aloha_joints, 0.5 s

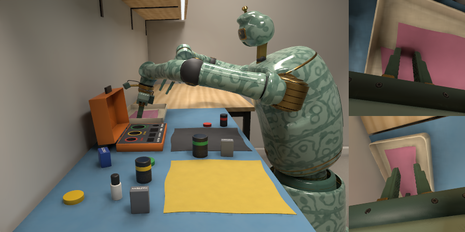R joints 129 49 -82 112 -135 106 -65, 639 -209 893, 51 4 -86, -86 -5 -51, 26. L joints 130 -1 -107 55 -110 93 -145, 726 3 801, 27 5 -96, 14 -99 -1, 23. Torso joints 69. Base. Camera 452 1104 1087, 10 -96 -24, -99 -10 -3
[2.277, -0.021, -1.870, 0.961, -1.915, 1.625, -2.527, 0.21, 2.244, 0.854, -1.427, 1.953, -2.355, 1.857, -1.128, 0.24, 0.069, 0.000, 0.000, 0.000]

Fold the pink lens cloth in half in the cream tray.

[2.271, -0.031, -1.871, 0.937, -1.912, 1.621, -2.548, 0.18, 2.244, 0.854, -1.427, 1.952, -2.354, 1.857, -1.129, 0.24, 0.069, 0.000, 0.000, 0.000]
